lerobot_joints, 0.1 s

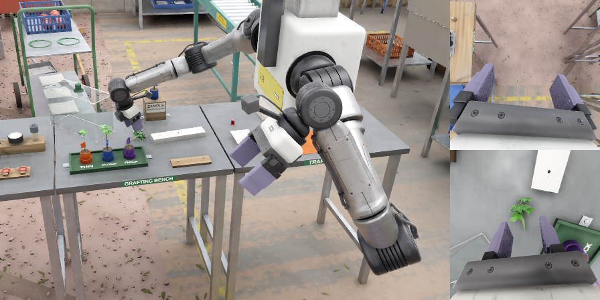R joints 28 54 -42 66 55 -89 -25, 423 -570 77, -30 -16 -94, -48 88 0, 47. L joints -11 56 63 140 -99 106 13, 301 482 527, 70 -1 -71, -9 -99 -7, 94. Torso joints 502. Camera 547 1211 1020, -23 -83 -51, -97 24 5
{"right_j1.pos": 28.1, "right_j2.pos": 53.9, "right_j3.pos": -42.4, "right_j4.pos": 66.0, "right_j5.pos": 54.7, "right_j6.pos": -88.9, "right_j7.pos": -25.3, "right_grip.pos": 50, "left_j1.pos": -10.7, "left_j2.pos": 56.4, "left_j3.pos": 62.9, "left_j4.pos": 140.3, "left_j5.pos": -99.1, "left_j6.pos": 105.6, "left_j7.pos": 13.4, "left_grip.pos": 100, "t1.pos": 501.6}

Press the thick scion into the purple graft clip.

{"right_j1.pos": 28.1, "right_j2.pos": 53.9, "right_j3.pos": -42.4, "right_j4.pos": 66.1, "right_j5.pos": 54.6, "right_j6.pos": -88.9, "right_j7.pos": -25.3, "right_grip.pos": 50, "left_j1.pos": -10.7, "left_j2.pos": 56.4, "left_j3.pos": 62.9, "left_j4.pos": 140.3, "left_j5.pos": -99.1, "left_j6.pos": 105.6, "left_j7.pos": 13.4, "left_grip.pos": 100, "t1.pos": 501.6}
